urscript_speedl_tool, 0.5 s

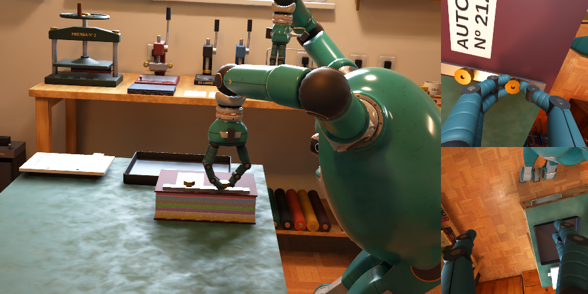R 190 257 1931, 0 100 0, -22 0 -98, 126, tips 0 -75 146, 12 74 147, -12 74 147. L 33 441 1394, -1 100 0, 99 1 17, 13, tips 0 15 144, 12 -14 145, -12 -15 146. Base. Camera 538, 1 25 97, 100 -5 0

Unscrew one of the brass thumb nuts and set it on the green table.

speedl(in_tool([0.000, 0.000, 0.000, 0.00, 0.00, 0.00]), a=5) # right
rq_move(0) # right
set_thumb([0.000, 0.000, 0.000]) # right
set_index([0.000, 0.000, 0.000]) # right
set_middle([0.000, 0.000, 0.000]) # right
speedl(in_tool([0.003, -0.002, 0.001, -0.01, 0.01, -2.00]), a=5) # left
rq_move(255) # left
set_thumb([0.000, 0.000, 0.000]) # left
set_index([0.000, 0.000, 0.000]) # left
set_middle([0.000, 0.000, 0.000]) # left
set_base([0.000, 0.000, 0.000])
